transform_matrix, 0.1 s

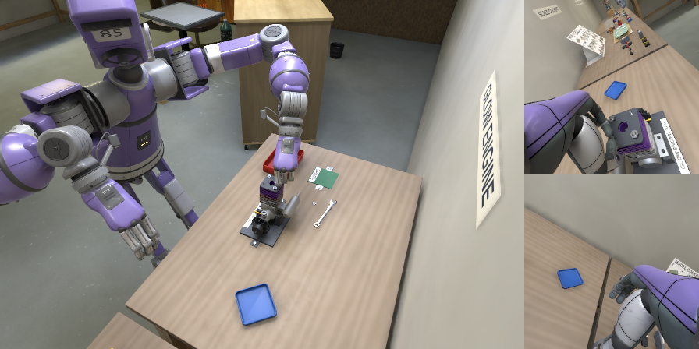R 428 -273 262, 0 0 -100, 100 -1 0, 69, tips 15 5 125, 21 89 125, 4 89 126, -12 89 122. L 509 129 159, 1 1 -100, -48 88 1, 0, tips 18 -36 106, 18 -56 108, 6 -44 63, -10 -43 56. Base. Camera 876 -425 796, -46 58 -68, 79 61 -1
right matrix: 0.007 1.000 -0.004 0.428 1.000 -0.007 0.000 -0.273 0.000 -0.004 -1.000 0.262; gripper: 0.069; thumb: 0.015 0.005 0.125; index: 0.021 0.089 0.125; middle: 0.004 0.089 0.126; ring: -0.012 0.089 0.122
left matrix: -0.876 -0.482 0.005 0.509 -0.482 0.876 0.012 0.129 -0.010 0.008 -1.000 0.159; gripper: 0.000; thumb: 0.018 -0.036 0.106; index: 0.018 -0.056 0.108; middle: 0.006 -0.044 0.063; ring: -0.010 -0.043 0.056
base: 0.000 0.000 0.000

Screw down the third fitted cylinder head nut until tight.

right ring: -0.012 0.088 0.122
left matrix: -0.994 -0.110 0.001 0.509 -0.110 0.994 0.006 0.128 -0.002 0.006 -1.000 0.158; thumb: 0.019 -0.044 0.102; index: 0.020 -0.047 0.102; ring: -0.010 -0.042 0.057
